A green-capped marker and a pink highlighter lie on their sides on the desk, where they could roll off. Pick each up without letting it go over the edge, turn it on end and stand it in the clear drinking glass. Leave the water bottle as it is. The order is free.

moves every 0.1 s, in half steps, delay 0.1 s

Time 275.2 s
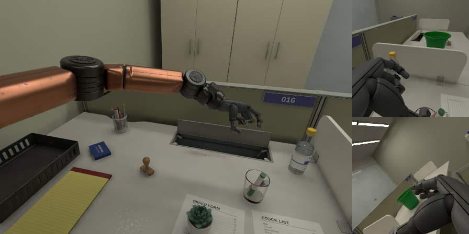C527 R534567228534485593593489465081t513490603i518589604m503590605r489590602e483513162 L554572370535565433408510461038t512495596i513426597m506463562r492466555e444535366

hold
hold
hold
hold
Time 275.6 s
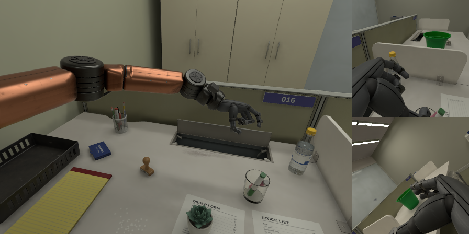C527 R534567228534485593593489465081t513490603i518589604m503590605r489590602e483513162 L554572370535565433408510461038t512495596i513426597m506463562r492466555e444535366

done
